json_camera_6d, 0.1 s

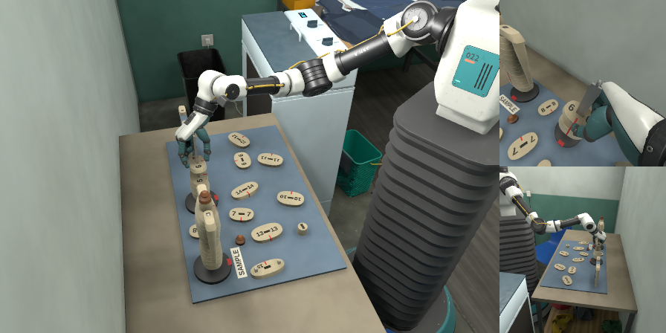R -153 -18 1184, 17 89 41, -88 33 -35, 27, tips 16 18 124, 15 77 126, 6 45 63, -10 43 56, -22 42 51. Base. Camera 979, 0 -73 -68
{"arm": {"position": [-0.153, -0.018, 1.184], "rotation": [0.448, 0.306, -0.840, -0.878, 0.326, -0.350], "gripper": 0.027, "thumb": [0.016, 0.018, 0.124], "index": [0.015, 0.077, 0.126], "middle": [0.006, 0.045, 0.063], "ring": [-0.010, 0.043, 0.056], "little": [-0.022, 0.042, 0.051]}, "base": [0.000, 0.000, 0.000]}

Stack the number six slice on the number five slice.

{"arm": {"position": [-0.153, 0.005, 1.205], "rotation": [0.449, 0.308, -0.839, -0.878, 0.325, -0.351], "gripper": 0.012, "thumb": [0.016, 0.032, 0.122], "index": [0.017, 0.062, 0.123], "middle": [0.006, 0.045, 0.062], "ring": [-0.010, 0.042, 0.056], "little": [-0.021, 0.041, 0.051]}, "base": [0.000, 0.000, 0.000]}
